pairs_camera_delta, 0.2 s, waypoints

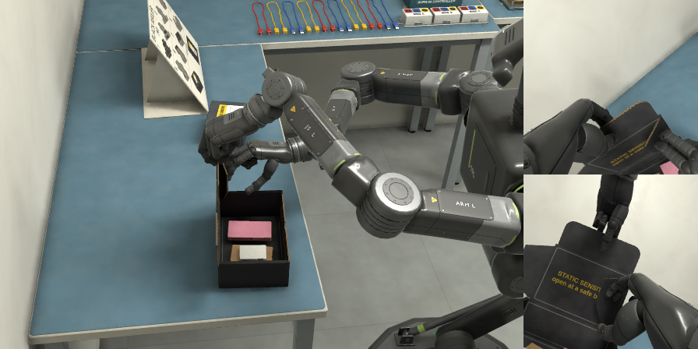R -52 16 1575, -66 73 18, -72 -54 -43, 49, tips 15 14 124, 24 77 126, 6 79 125, -10 40 66, -21 39 59. L -92 -34 1451, -17 76 63, 98 10 14, 0, tips 15 -43 123, 25 -54 125, 6 -55 123, -10 -44 56, -22 -42 51. Base. Camera 1175, 1 -77 -64

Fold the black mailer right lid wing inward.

R: position x=-8 y=+1 z=-3 rotation rx=+0.0 ry=+0.0 rz=-0.1 grip=+2 thumb thumb_x=+0 thumb_y=+0 thumb_z=+0 index index_x=+1 index_y=+3 index_z=+0 middle middle_x=+0 middle_y=+0 middle_z=+0 ring ring_x=+0 ring_y=+1 ring_z=+0 little little_x=+0 little_y=+0 little_z=+0 | L: position x=+0 y=+9 z=+8 rotation rx=-0.2 ry=+0.6 rz=-0.6 grip=+1 thumb thumb_x=+4 thumb_y=-30 thumb_z=-17 index index_x=-4 index_y=+16 index_z=-8 middle middle_x=+0 middle_y=+13 middle_z=-6 ring ring_x=+0 ring_y=+0 ring_z=+0 little little_x=+0 little_y=+0 little_z=+0 | base forward=+0 left=+0 turn_left=+0.0
